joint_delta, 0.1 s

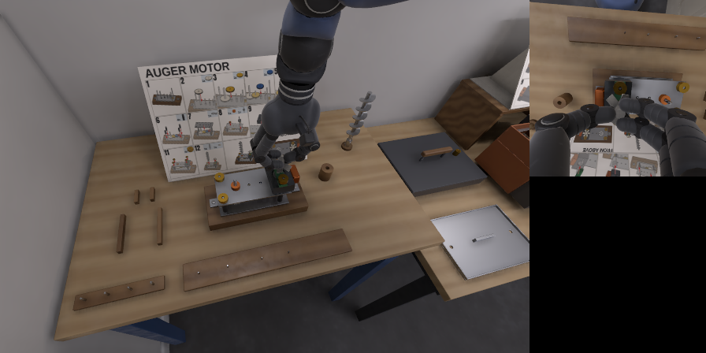R joints 109 30 -119 93 -68 15 74, 841 -172 156, 2 3 -100, 20 98 4, 2, tips 0 -14 158, 15 11 160, -15 9 159. Torso joints 751. Base. Camera 530 34 588, 53 -28 -80, -42 -91 4

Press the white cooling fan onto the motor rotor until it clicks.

R496500500499503496499498t500504498i500496498m500499499 B500500500
